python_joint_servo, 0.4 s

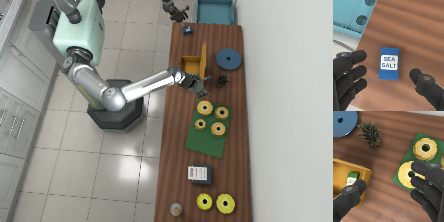R joints 118 43 -116 83 -50 14 -150, 736 -238 257, 49 29 -82, 33 -93 -14, 62, tips 0 -40 145, 23 39 146, 0 39 146, -23 39 146. L joints 112 51 -125 106 -60 -25 -117, 637 358 109, 52 22 -83, 24 -96 -10, 59, tips 0 39 145, 23 -38 147, 0 -38 146, -23 -38 146. Torso joints 678. Base. Camera 574 -806 1333, -3 36 -93, 100 5 -1
right.servo_j([2.055, 0.747, -2.023, 1.444, -0.879, 0.242, -2.618])
right.gripper.move(0.062)
right.move_thumb(0.000, -0.040, 0.145)
right.move_index(0.023, 0.039, 0.146)
right.move_middle(0.000, 0.039, 0.146)
right.move_ring(-0.023, 0.039, 0.146)
left.servo_j([1.951, 0.890, -2.179, 1.845, -1.048, -0.433, -2.041])
left.gripper.move(0.059)
left.move_thumb(0.000, 0.039, 0.145)
left.move_index(0.023, -0.038, 0.147)
left.move_middle(0.000, -0.038, 0.146)
left.move_ring(-0.023, -0.038, 0.146)
torso.move(0.678)
base.move(0.000, 0.000, 0.000)

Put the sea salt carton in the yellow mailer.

right.servo_j([2.054, 0.748, -2.024, 1.444, -0.877, 0.241, -2.618])
right.move_thumb(0.000, -0.041, 0.145)
right.move_index(0.023, 0.039, 0.147)
right.move_middle(0.000, 0.039, 0.147)
right.move_ring(-0.023, 0.039, 0.147)
left.servo_j([1.822, 0.874, -2.136, 1.738, -0.970, -0.466, -2.127])
left.gripper.move(0.060)
left.move_index(0.023, -0.039, 0.146)
left.move_middle(0.000, -0.039, 0.146)
